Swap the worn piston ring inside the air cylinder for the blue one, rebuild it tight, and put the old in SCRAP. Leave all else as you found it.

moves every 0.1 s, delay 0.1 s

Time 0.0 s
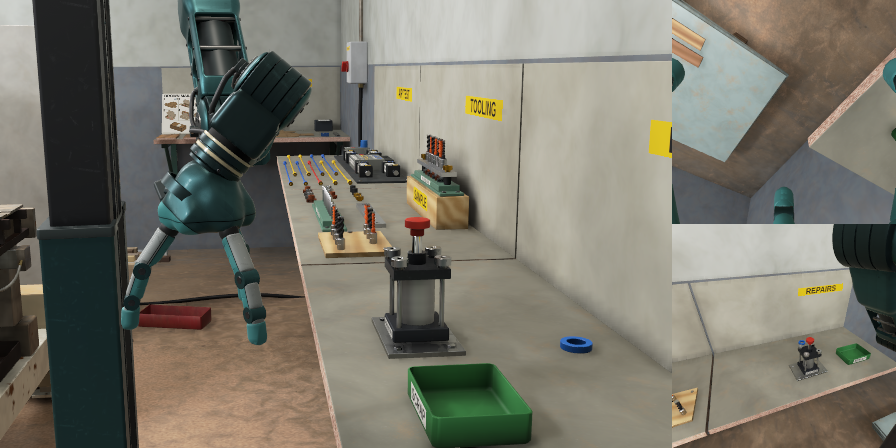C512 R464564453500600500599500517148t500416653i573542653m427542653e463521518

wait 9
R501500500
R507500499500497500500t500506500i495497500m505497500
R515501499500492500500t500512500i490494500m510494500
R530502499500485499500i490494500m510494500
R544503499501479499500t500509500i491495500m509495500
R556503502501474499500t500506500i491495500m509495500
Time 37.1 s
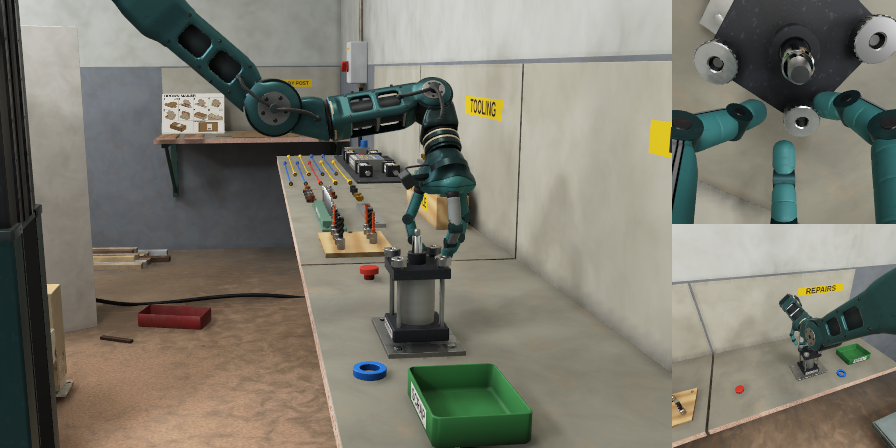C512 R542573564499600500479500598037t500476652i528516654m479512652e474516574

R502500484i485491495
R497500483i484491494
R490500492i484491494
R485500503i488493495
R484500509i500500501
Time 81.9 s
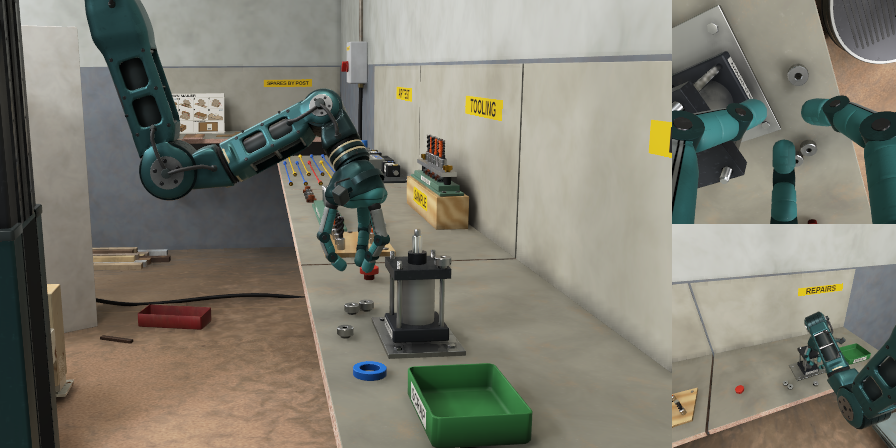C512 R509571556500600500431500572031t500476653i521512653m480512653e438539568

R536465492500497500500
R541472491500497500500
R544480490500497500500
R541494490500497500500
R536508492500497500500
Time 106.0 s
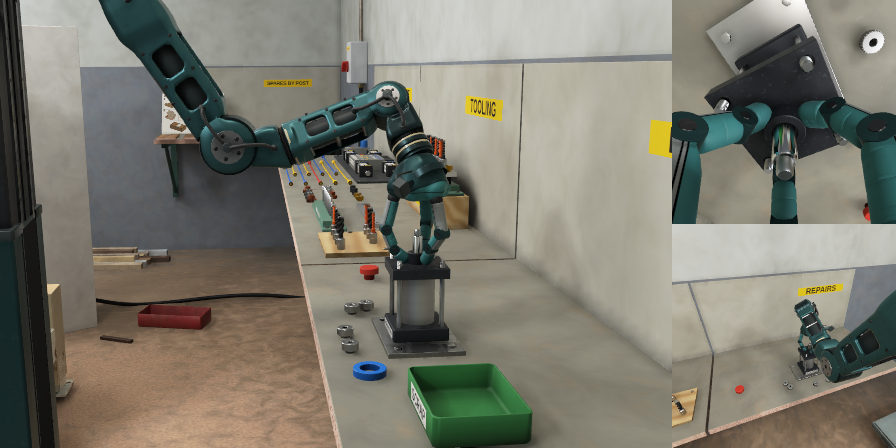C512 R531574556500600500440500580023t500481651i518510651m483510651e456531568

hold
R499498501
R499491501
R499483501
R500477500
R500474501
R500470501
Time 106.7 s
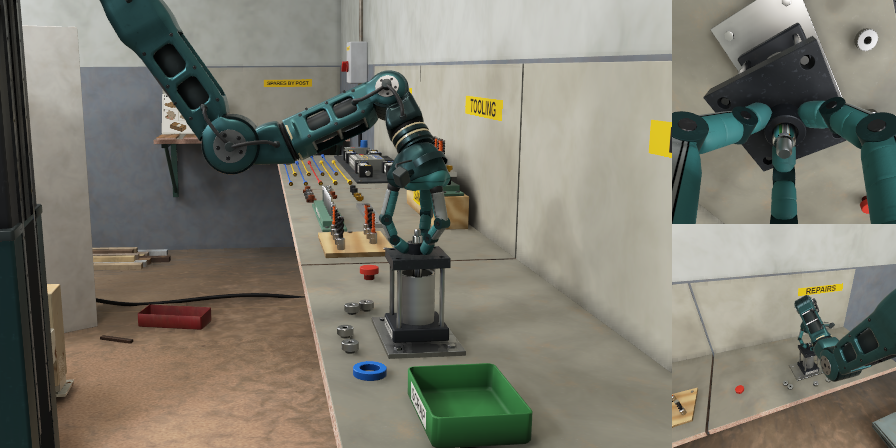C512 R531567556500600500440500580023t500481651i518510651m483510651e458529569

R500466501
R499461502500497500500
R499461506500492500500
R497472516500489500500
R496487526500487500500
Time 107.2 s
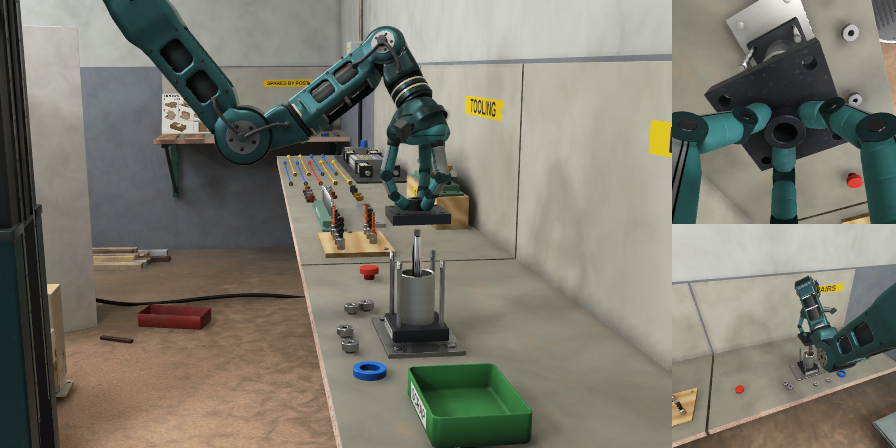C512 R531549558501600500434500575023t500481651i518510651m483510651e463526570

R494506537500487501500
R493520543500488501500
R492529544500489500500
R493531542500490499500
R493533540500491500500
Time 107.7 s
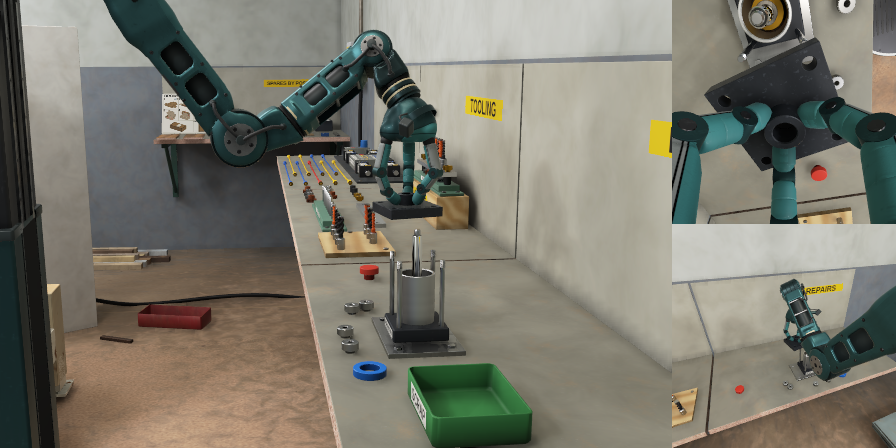C512 R528557579500600499419500559023t500481651i518510651m483510651e456530578

R493533540500491500500
R493533540501490500500
R494533540501490500500
R494533540500490500500
R493533539500491499500
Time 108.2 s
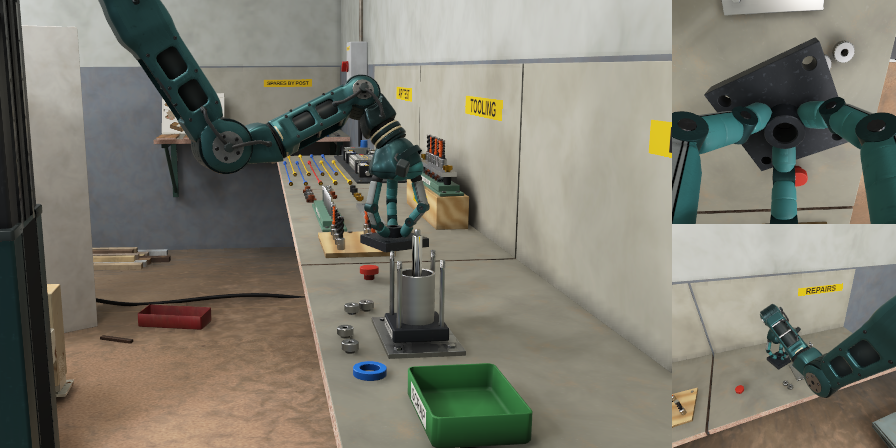C512 R525575601499600499410500543023t500481651i518510651m483510651e450532584

R493533539501491499500
R493533538501491500500
R495533533501491500500
R496532526501491500500
R498525515500494499500
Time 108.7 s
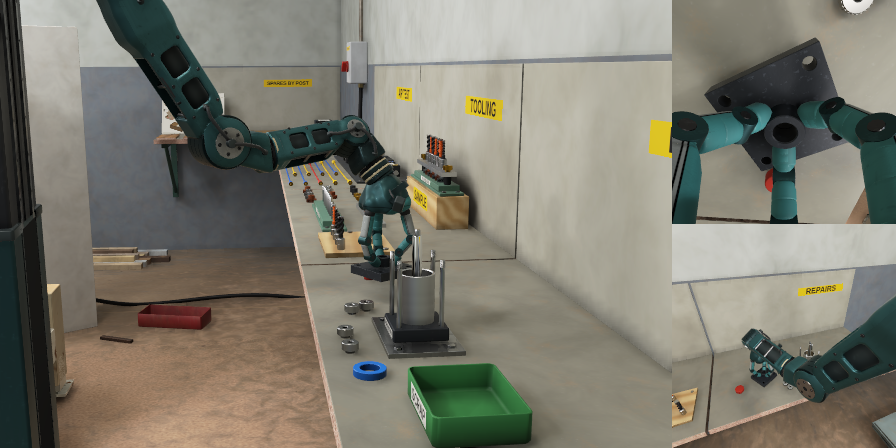C512 R522594620499600500404500527023t500481651i518510651m483510651e450530591

R499516505500497499500
R500507500
hold
hold
hold
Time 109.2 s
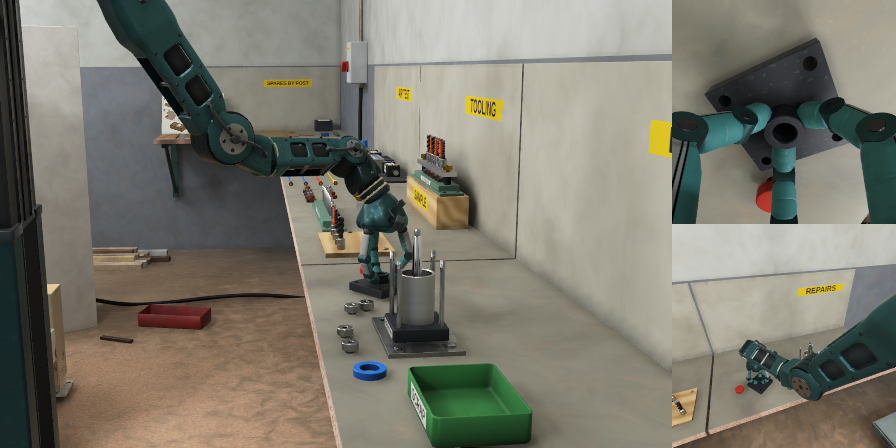C512 R522600623500600500403500523023t500481651i517510651m483510651e450530592

R500501500t500520490i474485483m526486484
Rt500507497i490494496m510495496
Rt500499500i500500501m499500500
Rt500499500i501501500
Rt500499500i501501500m499501500
Rt500499499i502501499m499501499
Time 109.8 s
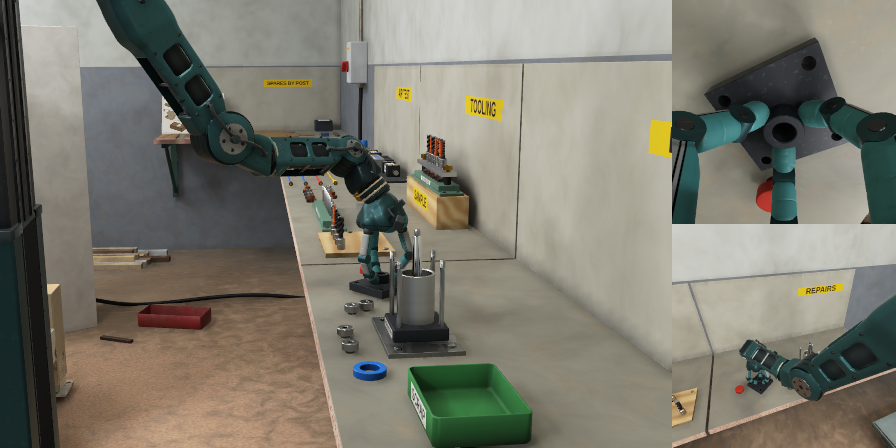C512 R522600623500600500403500523028t500478652i519511652m481511652e450530592

Rt500494500i505503500m495503500
Rt500486500i512507500m488507500
Rt500478501i519511501m480511501
Rt500478500i520511500m480512500
Rt500485500i516510500m483510500
Rt500499501i511506500m489507500
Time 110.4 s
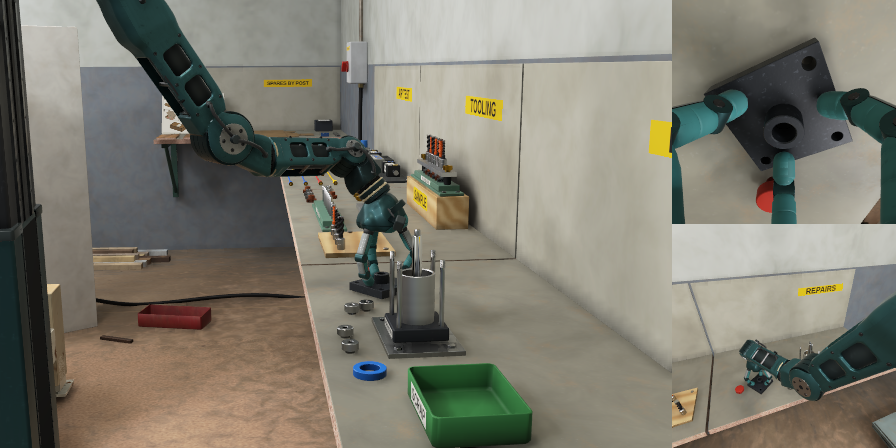C512 R522600623500600500403500523071t500455652i537521652m463521652e450530592

Rt500506501i505503500
Ri495497501m497502501
Rt500509498i486492499m512493499
Rt500520494i471483492m531482492
Rt500516495i476486493m528484493
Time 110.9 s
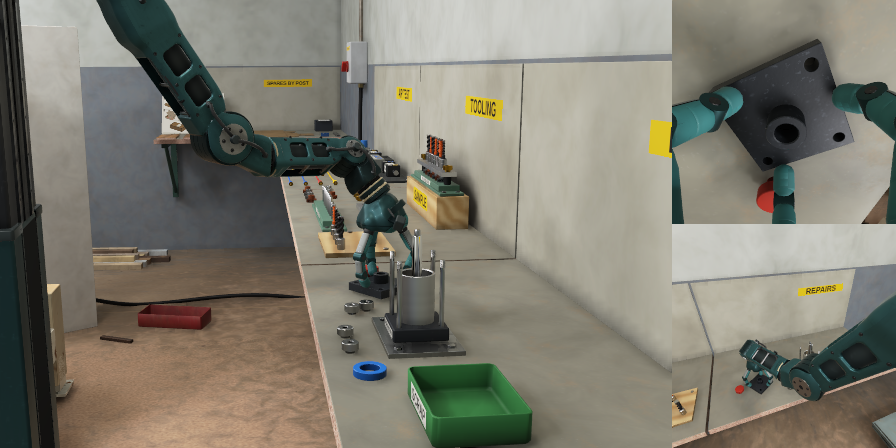C512 R522600623500600500403500523070t500461652i539522652m460523651e450530592

R501500501t500509498i483490495m517490496
R501497500t500487504i514508505m486508505
R501488499m480512507
R500477497
R502467488500502500500m493504501
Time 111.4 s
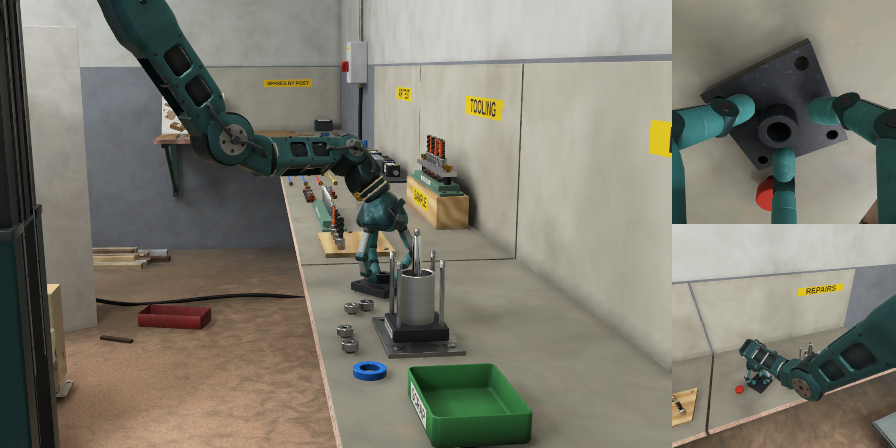C512 R522597623500600500403500523060t500461652i532518652m467519652e449530591

R503462477500503500500m500500499
R505463467500503501500m502499499
R506467461500502501500
R507471457500502500500
R507473455500503500500
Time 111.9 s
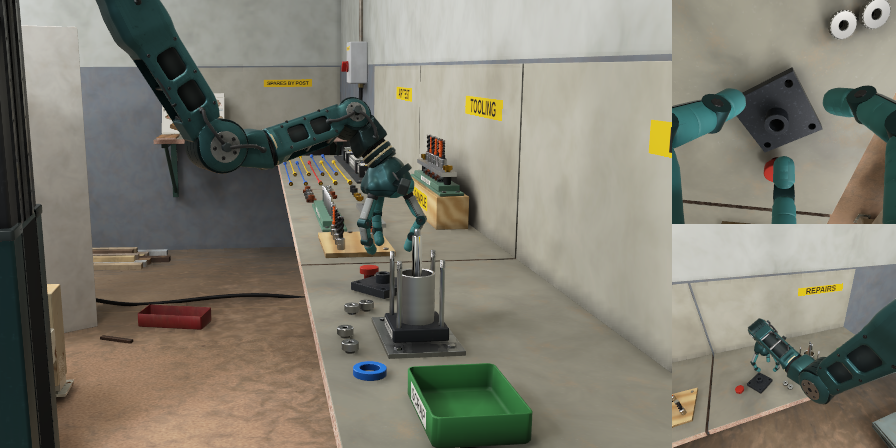C512 R524578607500600500404500527066t500459652i536521652m464521652e448533583

R507474455
R507475455499502501500
R508477454499503500500
R508479453500503500500
R508485452500503500500
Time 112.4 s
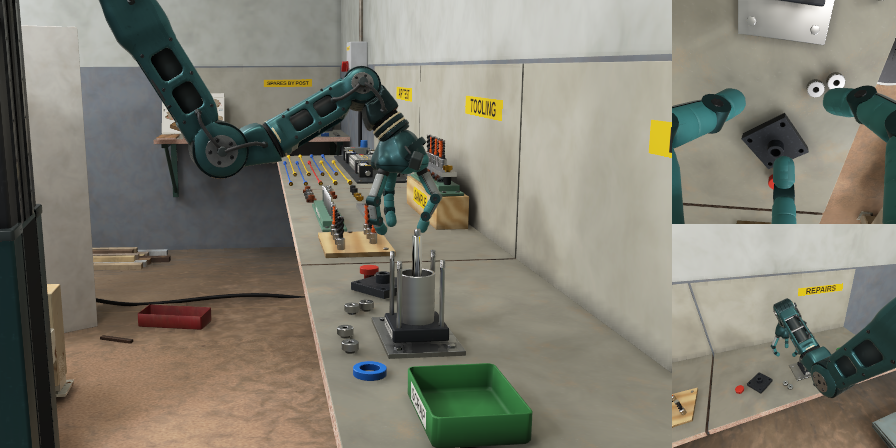C512 R527565583500600500405500532066t500459652i536521652m464521652e451533575

R508493451499504500500
R507507455499505500500
R506522463500504500500
R504535475500504500500
R502542485500504500500
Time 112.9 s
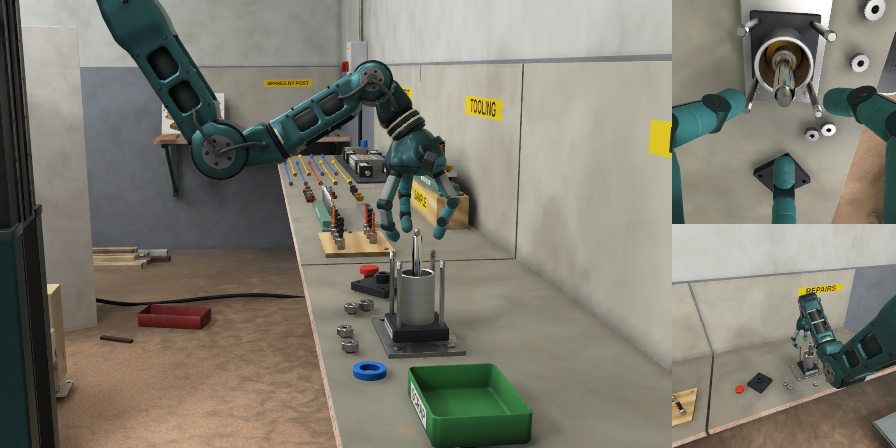C512 R531568559500600500408500539066t500459652i536521652m464521652e452533566

R501537493
R500527498499501499500
R500514500499501499500
hold
hold
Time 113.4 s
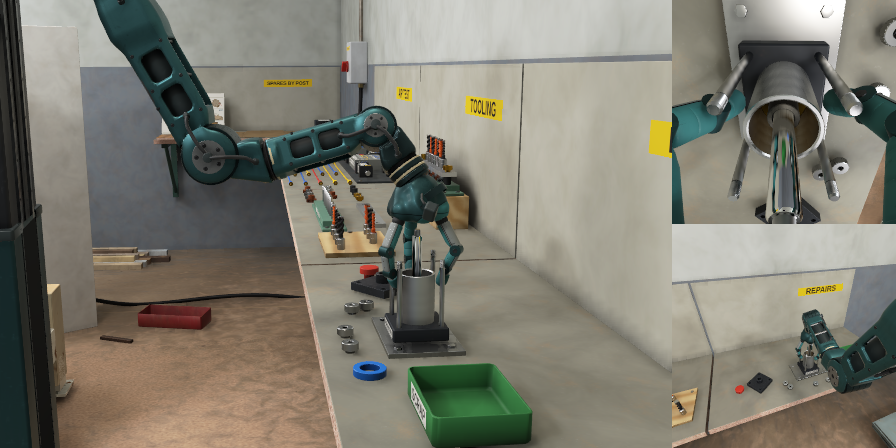C512 R531583557500600500409500542066t500459652i536521652m464521652e450534566

hold
Rt500505500i496498500m504498500
hold
Ri496498500m504498500
Rt500499500i496498500m504498500
Rt500499500i496498500m504498500
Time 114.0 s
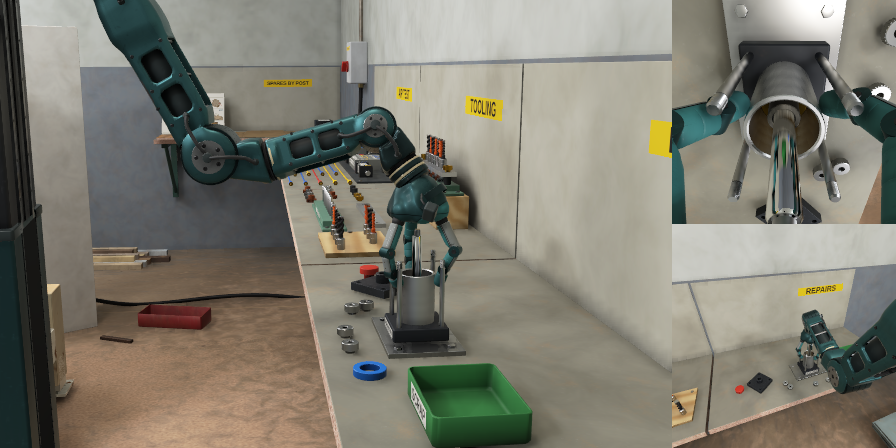C512 R531582557500600500409500542058t500463652i532519652m468519652e449534566

Ri501500500m504498500
Rm504498500
Rt500501500i498499500m501500500
Rt500509498i488493497m509495497
Rt500516495i479488492m518489492
Rt500520493i474485488m524486488
Rm523486489
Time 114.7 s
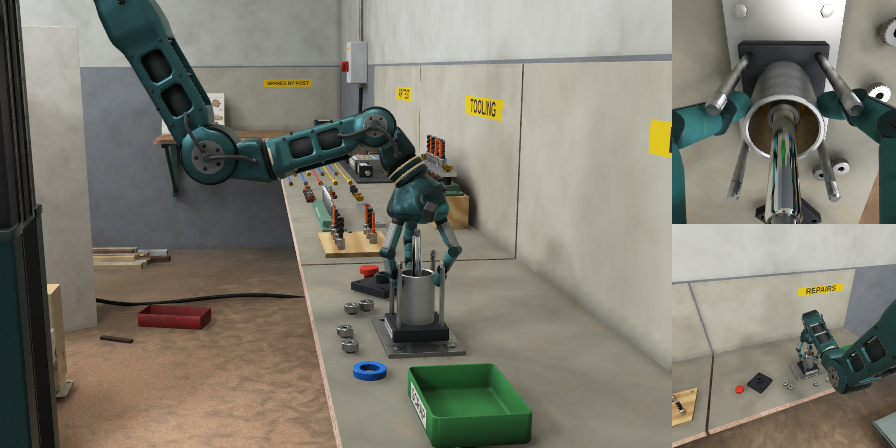C512 R531583557500600500409500542052t500464652i530517652m472516651e449534566

Ri475486489
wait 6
R500495500
R500491500
R501490500
R500491500
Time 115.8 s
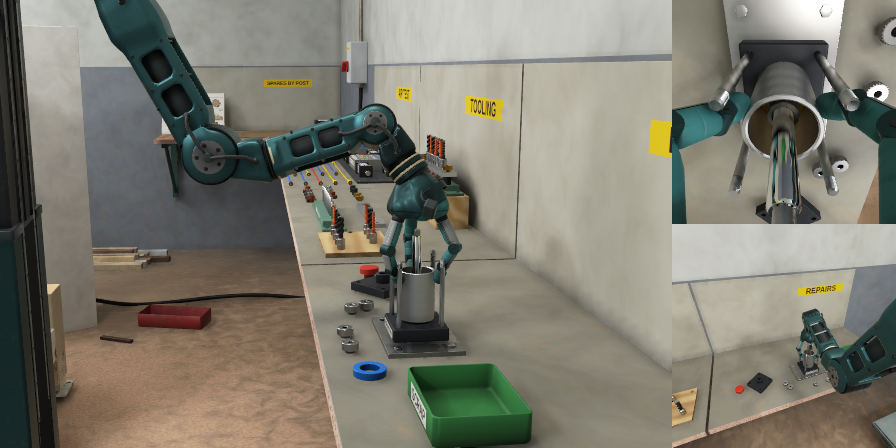C512 R531581557500600500409500542051t500464652i530517652m472516651e450534566

R500491500
R500493500
R500494500
R500495500
R500495500
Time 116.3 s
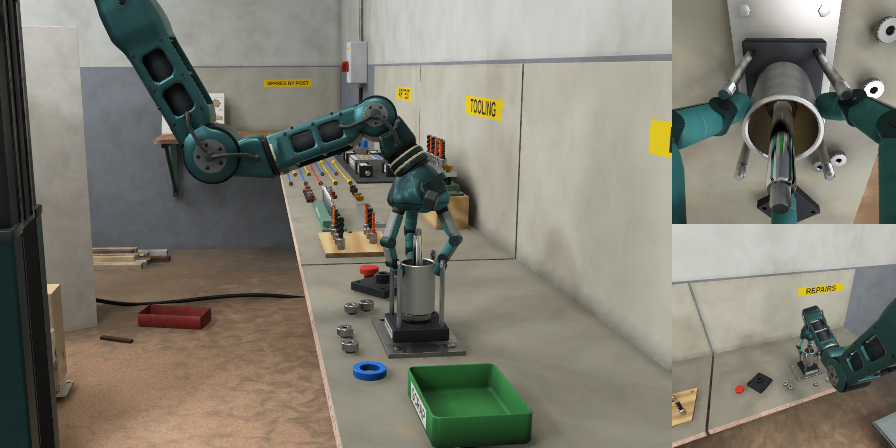C512 R531578557500600500409500542051t500464652i530517652m472516651e450534566

R500495500
R499495500
R499494500
R499491500
R500484500
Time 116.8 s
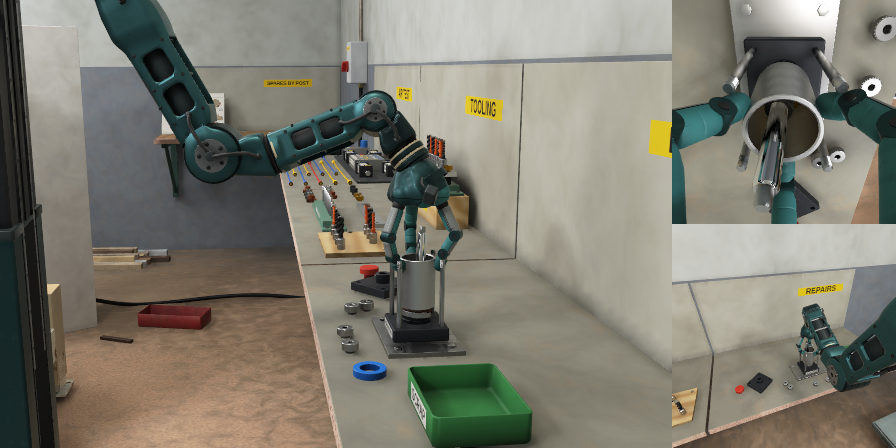C512 R531575557500600500409500542051t500464652i530517652m472516651e451534566

R500471500
R499460500
R500452500
R500449500
R500447500
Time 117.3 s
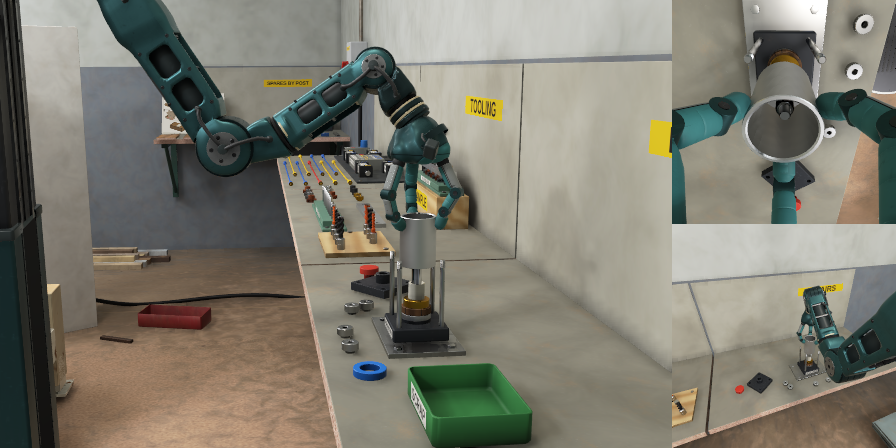C512 R531554557501600500409501542051t500464652i530517652m472516651e458530566

R500450502
R501461508
R503476516
R505496527500501501500
R506514535
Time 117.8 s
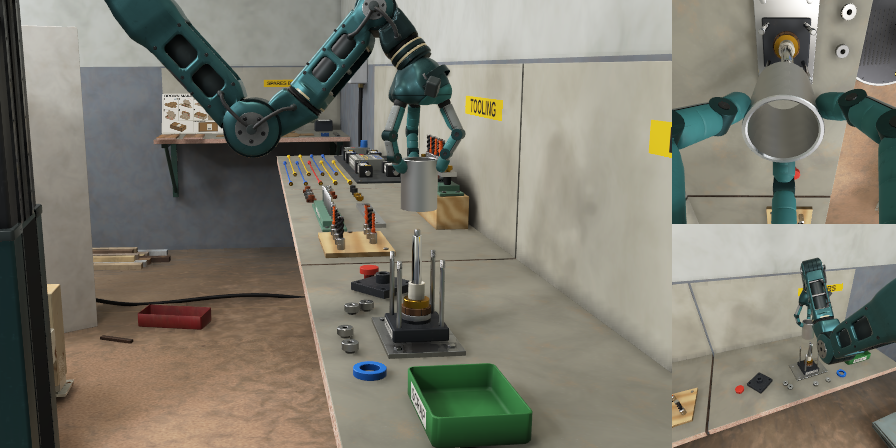C512 R532537563500600500410500543051t500464652i530517652m472516651e466523569

R506528539
R505535539i475486489m522487490
R505539537
R505540534
R505541532
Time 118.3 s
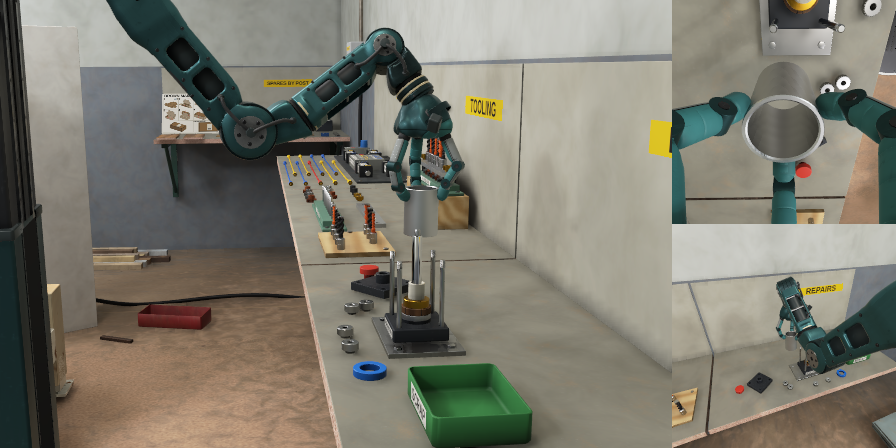C512 R536556583499600499410499543051t500464652i530517652m472516651e462526578

R505543531500501499500
R504545528
R504546525
R503545518
R502541511
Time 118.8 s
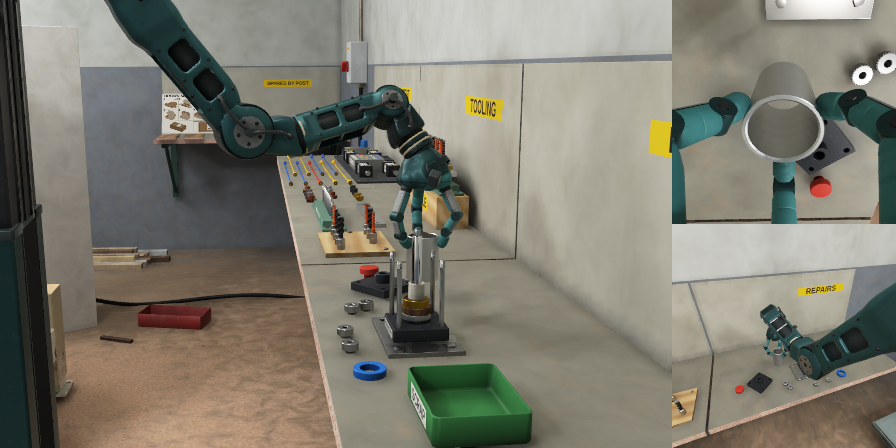C512 R538581597499600499410500544051t500464652i530517652m472516651e460526584

R501531505
R500519501
R500508500
hold
hold
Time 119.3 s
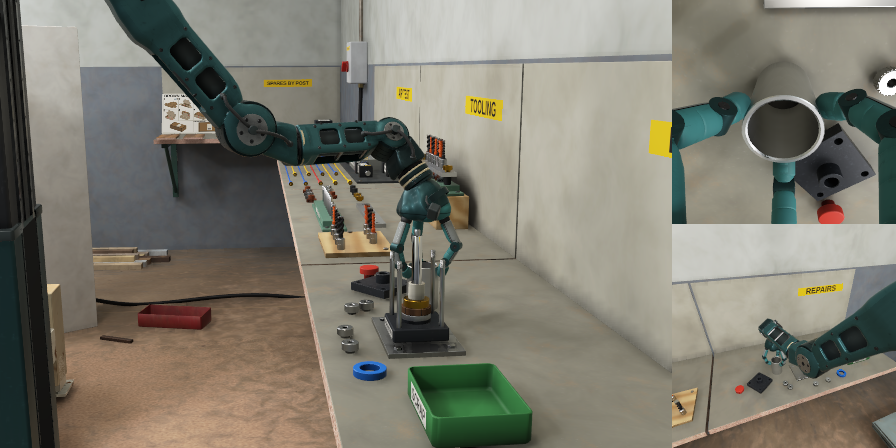C512 R538590599500600499410500544051t500464652i530517652m472516651e461525585

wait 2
Ri475486489m521486490
R500501499i475486489m521486490
Ri475486489m521486490
Ri475487489m521486490
Rm521486490
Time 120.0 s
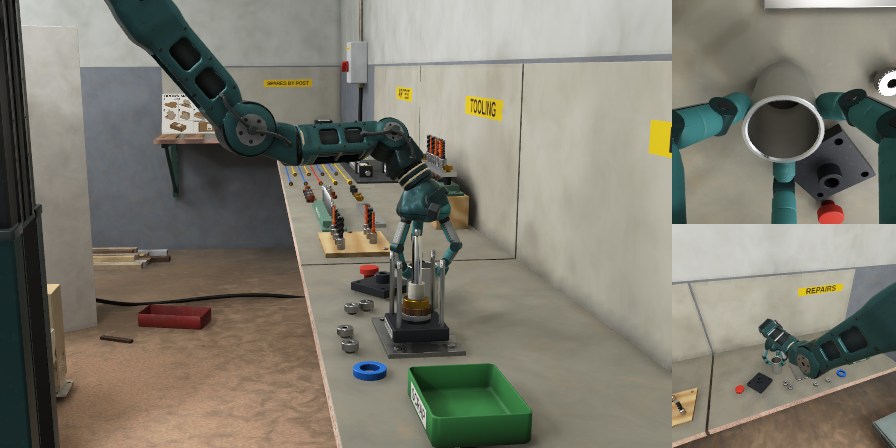C512 R538590599500600499410500544051t500464652i530517652m472516651e461525585

Rm521486490
Rt500510497i487493496m511493496
Rt500499500i499500500m501500500
Ri501500500m499500500
Rt500499500i501501500m499501500
Rt500499500i501501500m498501500
Rt500498500i502501500m498501500
Rt500496500i503502500m497502500
Rt500497500
Rt500499500m496502500
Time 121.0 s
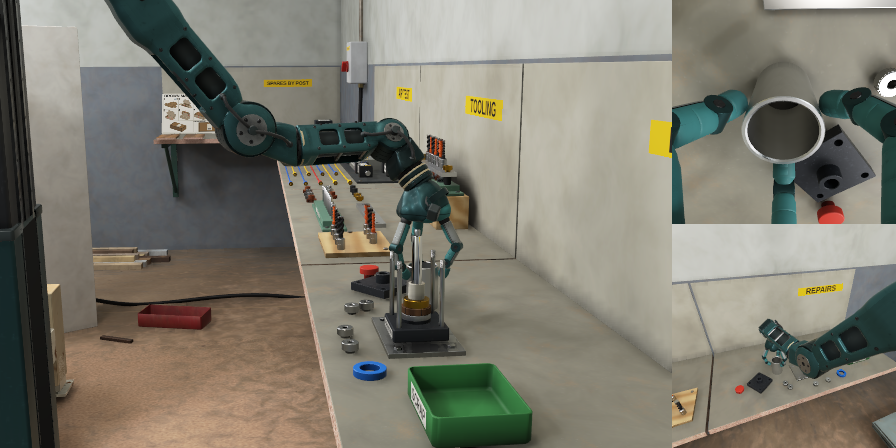C512 R538591599500600499410500544061t500460652i534520652m468518652e461525585

Ri502501500
Rt500500501m497502500
R500499500
R500495500t500499500
R500488500m499500501
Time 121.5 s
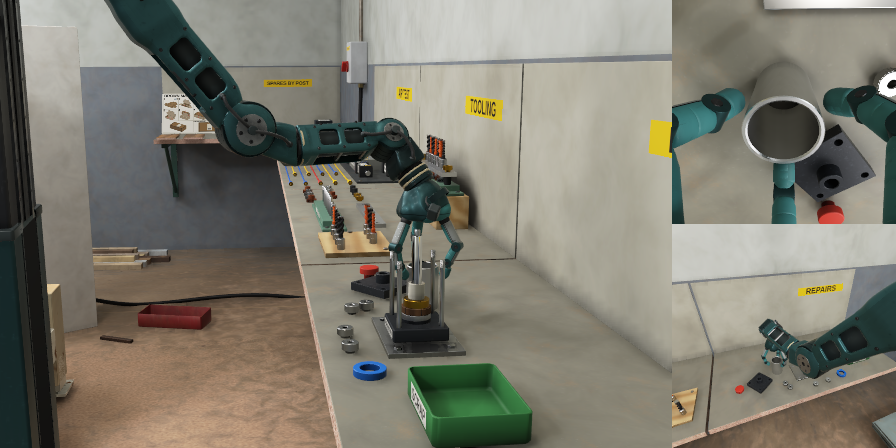C512 R538590599500600499410500544066t500459653i536521652m465520652e461525585

R500483501
R500482500
R500487500
R500494500
hold
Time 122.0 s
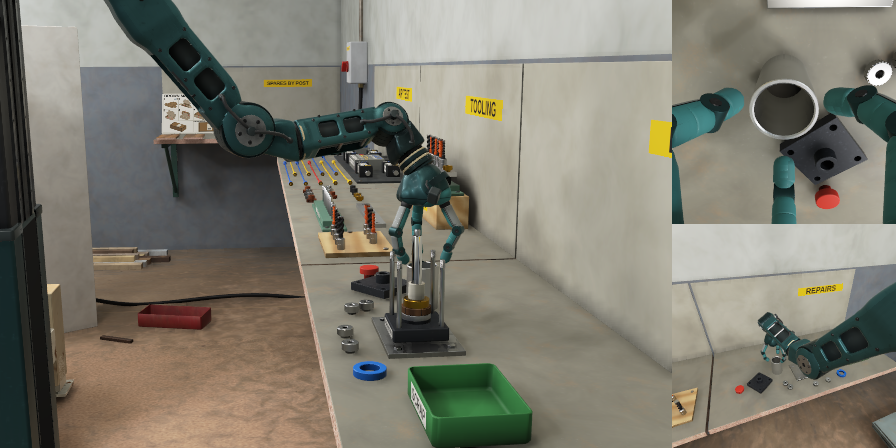C512 R538583599500600499410500544067t500458652i536521652m464521653e460526585

hold
Ri492496500m501499500
Ri495497502
Ri488493497
Ri488493497
Ri488493496
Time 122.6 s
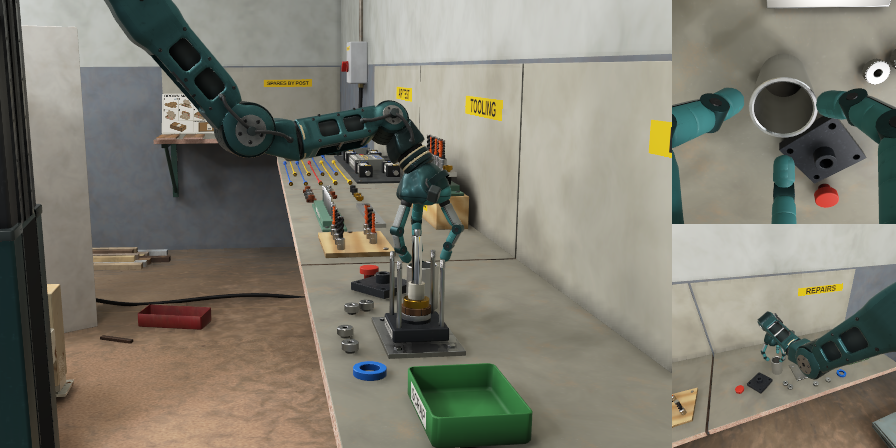C512 R538583599500600499410500544060t500458652i528516652m465520653e460526585

Ri489494495
Ri489494495
Ri489494494
Ri490494494
Ri490494493
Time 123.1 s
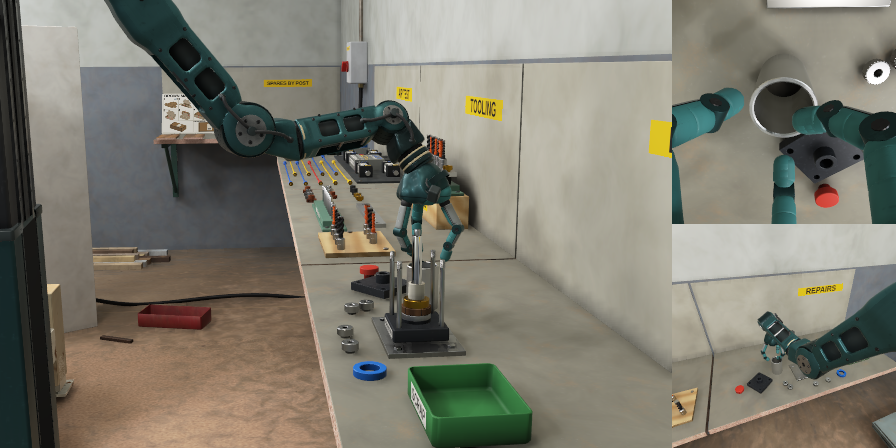C512 R538583599500600499410500544047t500458652i511506645m465520653e460526585

Ri490494493
Ri491495493
R500498500501501500500i491495492
R499488498502503497500i492495492
R498476496503505493500i492495491
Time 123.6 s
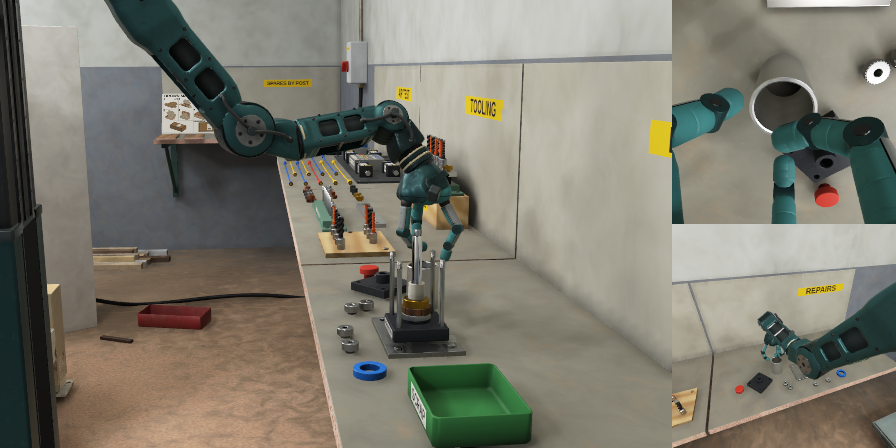C512 R539582599501600500411500545041t500458652i497498634m465520653e460526584

R496465489503508489500i492496491
R494457482504510486500i493496491
R492456474505510486500i493496491
R491458467505509487500i494496490
R491462462504509488500i494497490
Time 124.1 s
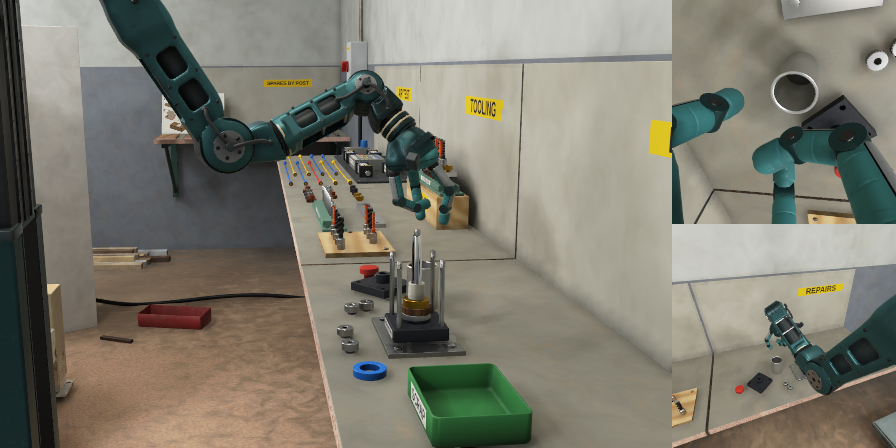C512 R536561590524597506420516558049t500458652i486492621m465520653e449534578

R490466460504509488500i495497490
R490473463505509487500i497498492
R490481466505510486500i498499493
R491492470505511486500i499500495
R493502473505511486500i500500495
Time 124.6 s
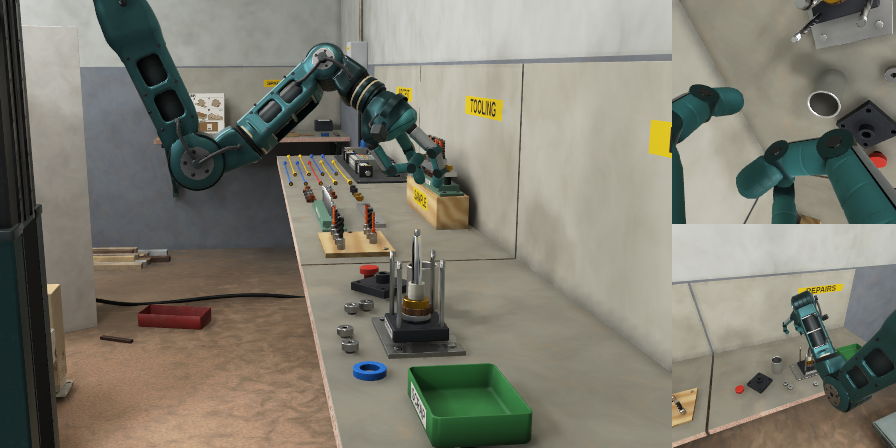C512 R531546570548587508438528573053t500458652i481489608m465520653e437539571

R494513477505511485500i500500495
R495522480504511485500i500500496
R495533484504511485500i501500496
R496540488505510485500i501500496
R496547492505510486500
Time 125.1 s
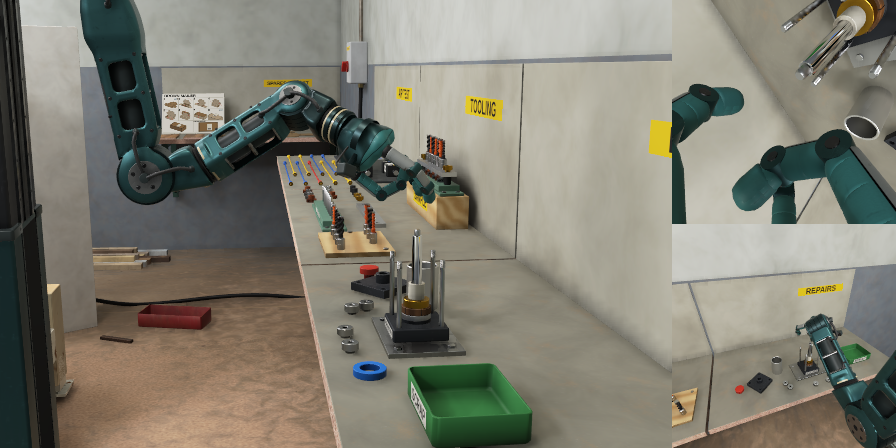C512 R529557559571571502463535586053t500458652i481489602m465520653e417543567

R498549495504509487500
R499540499503506490500
R500526500503504494500
R500513500502502497500
hold
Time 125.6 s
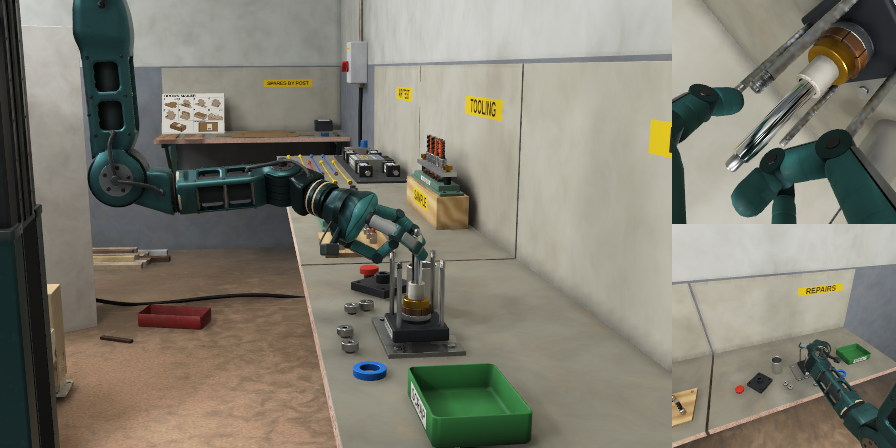C512 R528576557582557497479534591053t500458652i481489599m465520653e412543567

hold
hold
hold
Rt500497501
Rt500492499
hold
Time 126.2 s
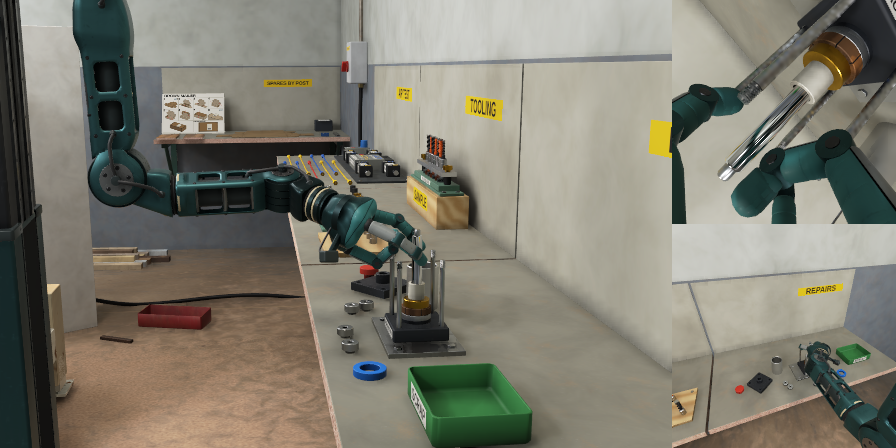C512 R528577557582557498479534592054t500457653i481489599m465520653e412543567

Rt500492498
Rt500497499
Rt500499499
Rt500501499
hold
Rt500501499
Rt500502499
hold
Rt500502499
R500502500t500503499
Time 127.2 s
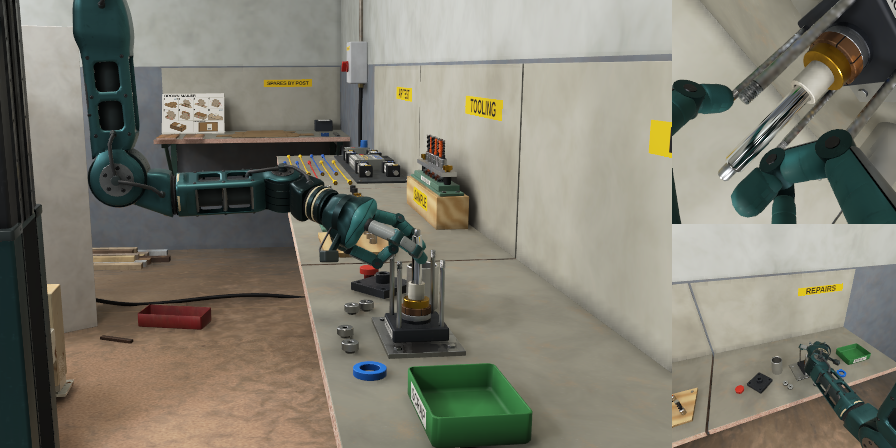C512 R528577557582557497479534592057t500452649i481489599m465520653e412543567

R500510500t500504499
R500518500t500504499
R500525500500501500500t500503499
R500528499t500503498
R500528500
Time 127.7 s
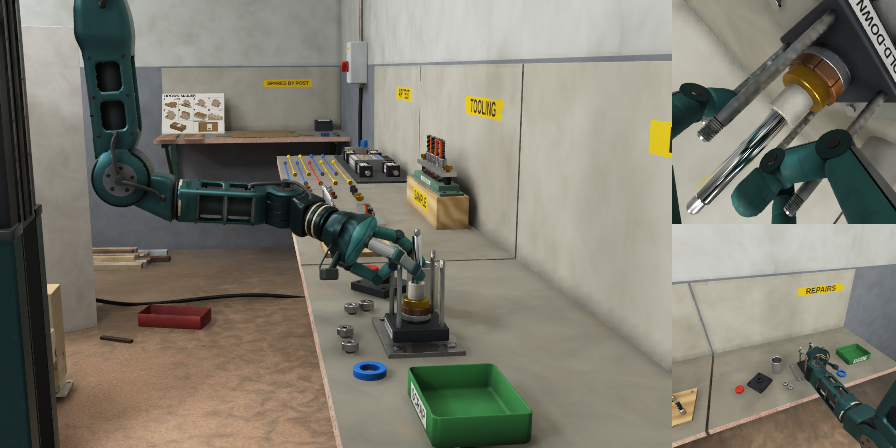C512 R528587557582557497480534592054t500457647i481489599m465520653e414543567

R500526500
R499521500
R499516500
R500512500
R500510500
